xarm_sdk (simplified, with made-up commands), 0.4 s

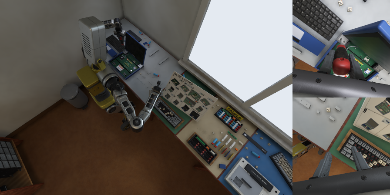R 303 -357 173, 16 20 -97, 76 -65 0, 48. L 426 359 190, 1 0 -100, 50 -87 1, 33. Base. Camera -53 -726 1268, 23 34 -91, 79 -61 -2
right.set_servo_cartesian([303.3, -356.7, 172.6, -179.7, -15.0, 49.6])
right.set_gripper_position(369)
left.set_servo_cartesian([425.7, 359.0, 190.5, 179.5, -0.4, 29.9])
left.set_gripper_position(254)
base.move(0.0, 0.0, 0.0)

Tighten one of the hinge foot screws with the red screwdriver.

right.set_servo_cartesian([303.7, -356.3, 172.7, -179.7, -14.9, 49.6])
left.set_servo_cartesian([425.6, 357.9, 186.5, 179.5, 0.4, -19.9])
left.set_gripper_position(228)
